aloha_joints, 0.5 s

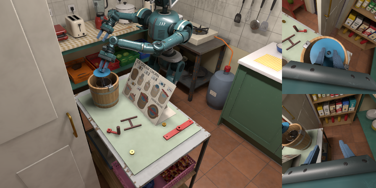R joints 82 71 -66 132 -124 78 60, 485 -272 1145, 77 0 -64, 0 -100 0, 65. L joints 85 3 -71 53 -143 79 60, 713 49 1098, 68 14 -72, 21 -98 0, 25. Torso joints 435. Base. Camera 1313 1044 1835, -53 -55 -64, -71 70 0
[1.486, 0.047, -1.231, 0.925, -2.501, 1.378, 1.039, 0.23, 1.437, 1.245, -1.155, 2.295, -2.162, 1.357, 1.050, 0.59, 0.435, 0.000, 0.000, 0.000]

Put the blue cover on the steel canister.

[1.467, 0.054, -1.237, 0.940, -2.513, 1.364, 1.058, 0.00, 1.437, 1.246, -1.154, 2.296, -2.162, 1.357, 1.050, 0.59, 0.435, 0.000, 0.000, 0.000]
